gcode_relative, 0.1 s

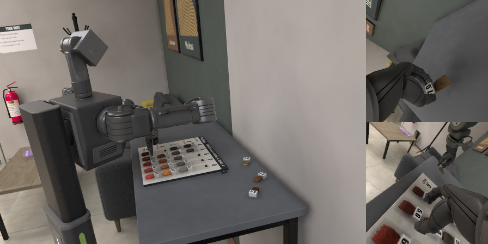R 356 92 42, 0 0 -100, 51 86 0, 50, tips 13 7 104, 20 70 105, 6 71 105, -8 34 51, -18 33 47. L 483 341 50, 0 0 -100, -92 -40 0, 22, tips 12 -20 104, 20 -55 106, 5 -56 105, -9 -36 47, -18 -36 43. Base. Camera -353 -1023 602, 61 73 -31, 74 -66 -11

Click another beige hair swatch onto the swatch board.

T1 G91 G1 X0.2 Y0.0 Z1.1 A0.0 B0.0 C0.0 S52.4
T2 G91 G1 X-0.6 Y-0.1 Z0.1 A0.0 B0.0 C0.0 S7.4
